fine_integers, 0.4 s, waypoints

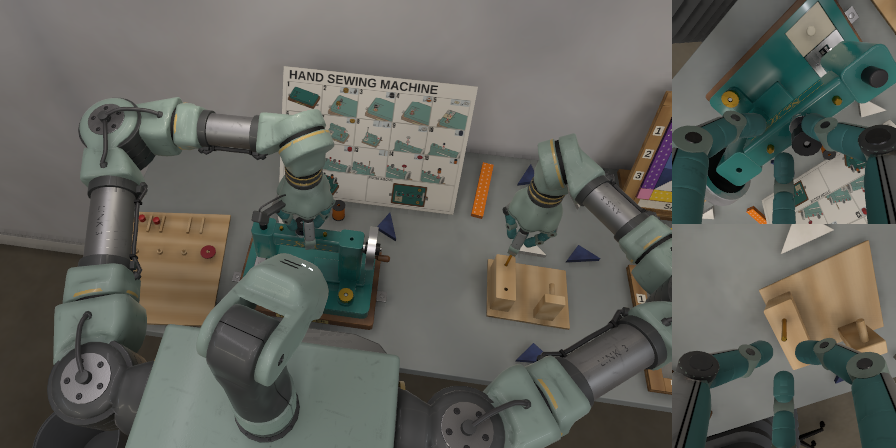R 484 -374 159, 1 0 -100, -82 -57 -1, 22, tips 0 -19 146, 17 10 146, -16 9 146. L 408 32 226, -1 1 -100, 21 98 1, 34, tips 0 25 146, 22 -13 146, -21 -12 146. Base. Camera -129 -91 1047, 56 7 -83, 14 -99 1
48371,-37399,15873,-27755,14601,-93,2162,0,-1900,14650,1651,978,14626,-1587,901,14621,40757,3201,22581,-3333,-31139,-180,3385,0,2505,14631,2177,-1280,14617,-2119,-1225,14624,0,0,0

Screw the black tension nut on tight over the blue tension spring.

48844,-37523,15567,-27769,14604,-15,2161,0,-1869,14648,1599,955,14623,-1521,892,14619,41479,-811,22465,-3437,-31224,-99,3409,0,2447,14622,2110,-1225,14621,-2131,-1222,14619,54,20,-4
